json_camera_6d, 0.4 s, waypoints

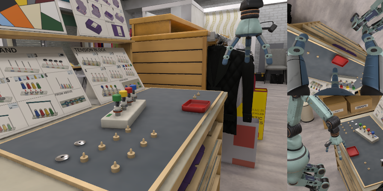R 392 -133 735, 4 98 21, -49 20 -85, 142, tips 0 -82 147, 71 41 147, -71 41 147. Base. Camera 221, -4 -98 -21
{"arm": {"position": [0.392, -0.133, 0.735], "rotation": [0.873, 0.070, -0.483, -0.487, 0.202, -0.850], "gripper": 0.142, "thumb": [0.000, -0.082, 0.147], "index": [0.071, 0.041, 0.147], "middle": [-0.071, 0.041, 0.147]}, "base": [0.000, 0.000, 0.000]}

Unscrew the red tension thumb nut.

{"arm": {"position": [0.336, -0.124, 0.729], "rotation": [0.299, 0.189, -0.935, -0.953, 0.100, -0.285], "gripper": 0.119, "thumb": [0.000, -0.067, 0.146], "index": [0.057, 0.033, 0.146], "middle": [-0.057, 0.033, 0.146]}, "base": [0.000, 0.000, 0.000]}
